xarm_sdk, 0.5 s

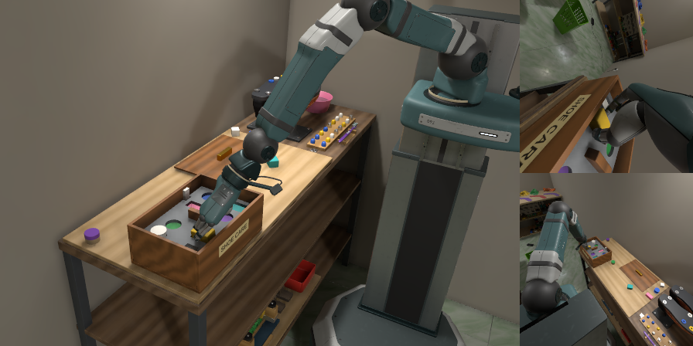R 580 -412 105, -10 -46 -88, 100 -5 -9, 16, tips 15 25 124, 15 68 125, 7 45 63. Base. Camera 1328 76 774, -78 -37 -50, -45 89 4
arm.set_servo_cartesian([580.1, -412.5, 105.0, -174.3, 27.5, 89.9])
arm.set_gripper_position(143)
arm.move_thumb(15.5, 25.1, 124.2)
arm.move_index(15.3, 67.8, 125.2)
arm.move_middle(6.5, 44.7, 63.1)
base.move(0.0, 0.0, 0.0)

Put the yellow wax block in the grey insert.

arm.set_servo_cartesian([560.0, -421.9, 141.7, -176.1, 25.3, 84.3])
arm.set_gripper_position(278)
arm.move_thumb(15.3, 15.2, 124.3)
arm.move_index(15.3, 78.6, 125.3)
arm.move_middle(6.5, 42.5, 70.6)
base.move(0.1, 0.0, 0.0)
